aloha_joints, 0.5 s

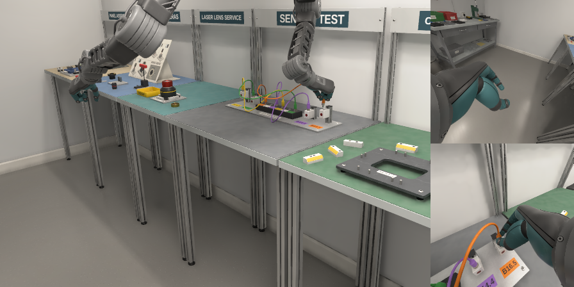R joints 18 47 -117 111 -150 100 89, -33 -354 119, 27 -53 -80, -89 -46 1, 0, tips 16 38 123, 16 59 125, 7 45 63, -10 43 56. L joints -4 45 -18 95 29 -29 70, 533 336 207, 29 -53 -79, -85 -52 4, 15, tips 15 -26 124, 15 -68 125, 7 -44 75, -10 -40 66. Torso joints 674. Base. Camera -776 1165 539, 62 -71 -34, -76 -64 -6
[-0.072, 0.784, -0.315, 1.652, 0.508, -0.502, 1.222, 0.16, 0.015, -0.026, 0.124, 0.015, -0.068, 0.125, 0.007, -0.044, 0.075, -0.010, -0.040, 0.066, 0.317, 0.819, -2.047, 1.929, -2.609, 1.747, 1.551, 0.00, 0.016, 0.038, 0.123, 0.016, 0.059, 0.125, 0.007, 0.045, 0.063, -0.010, 0.043, 0.056, 0.674, 0.000, 0.000, 0.000]

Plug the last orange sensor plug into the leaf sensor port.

[-0.072, 0.784, -0.315, 1.652, 0.509, -0.502, 1.222, 0.16, 0.015, -0.026, 0.124, 0.015, -0.068, 0.125, 0.007, -0.044, 0.075, -0.010, -0.040, 0.066, 0.311, 0.775, -2.024, 1.849, -2.532, 1.760, 1.500, 0.00, 0.018, 0.049, 0.119, 0.018, 0.048, 0.122, 0.007, 0.045, 0.063, -0.010, 0.044, 0.056, 0.674, 0.000, 0.000, 0.000]
